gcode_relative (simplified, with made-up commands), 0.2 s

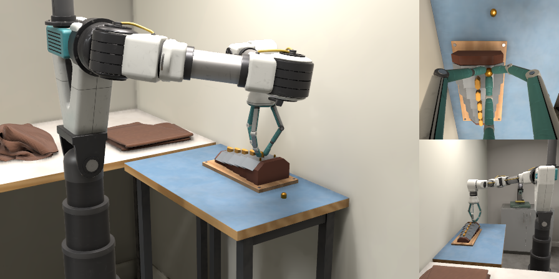R 514 -83 950, 0 0 -100, -89 46 0, 11, tips 0 -13 198, 11 6 198, -10 5 198. Camera -468 -1450 1486, 49 83 -28, 86 -51 -1

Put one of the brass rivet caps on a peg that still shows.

G91 G1 X-1.0 Y0.6 Z-1.1 A0.0 B0.0 C0.0 S0.0
